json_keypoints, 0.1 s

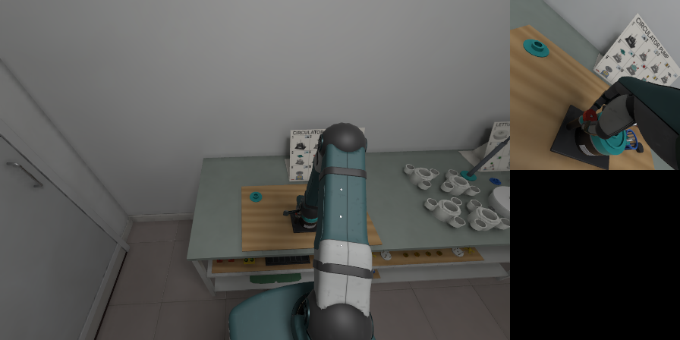R 515 -142 868, 0 0 -100, 95 -33 0, 10, tips 15 29 124, 16 63 126, 6 44 67. Camera 18 158 1739, 67 -12 -73, -18 -98 0
{"arm": {"points": [515.0, -141.7, 988.0, 500.4, -137.0, 868.0, 528.8, -146.7, 868.0], "thumb": [15.3, 28.5, 124.3], "index": [16.0, 63.1, 125.5], "middle": [6.0, 44.0, 67.2]}}

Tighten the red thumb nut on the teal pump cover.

{"arm": {"points": [515.0, -141.4, 987.8, 501.4, -137.0, 867.9, 527.9, -146.1, 867.8], "thumb": [15.3, 24.5, 124.3], "index": [16.0, 67.1, 125.5], "middle": [6.0, 44.0, 71.2]}}
